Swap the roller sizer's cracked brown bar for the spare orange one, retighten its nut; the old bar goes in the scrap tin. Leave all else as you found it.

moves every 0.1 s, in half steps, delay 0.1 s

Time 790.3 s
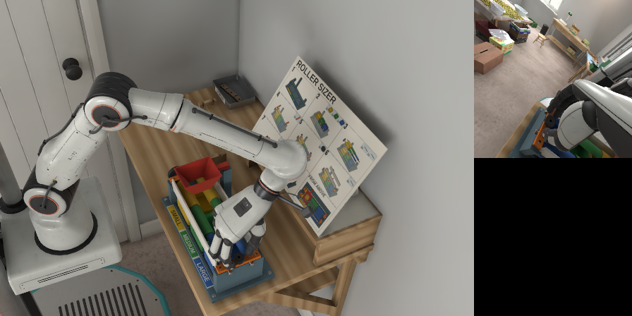C545 R507778439500600501418501442037t521537677i534596678m508595678r486558588l469558578e435677468

R496496500498400499500r500500503l501498504
R496496500500400500500r500500503l500500503
R497498501500400500500r500500503
R496498500499400497500t501503500i500498500m501497500r500500503
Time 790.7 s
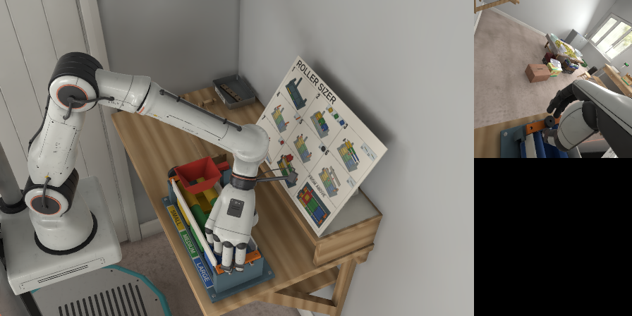C545 R507778439499600501480501402037t521537677i534596678m508595678r486557591l470555583e416668471

R496498500499402497500t501509500i500492500m501492500
R496498500499408497500t500504500i500495500m500497500
R498498499499436497500t500507498i499497499m500498499r500500499l501500499
R498498499499470497500t501514496i499494498m499494497r500500496l501501497
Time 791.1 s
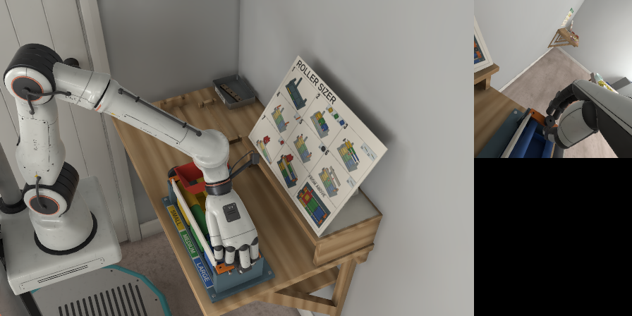C545 R506778439499600500549501413025t522543677i534590678m509589678r486557594l469555584e396663470

Rt502522493i498490497m499489496r500500496l501501496
Rr500500496l501501496
Rr500500496l501501496
Ri499491498r500500496
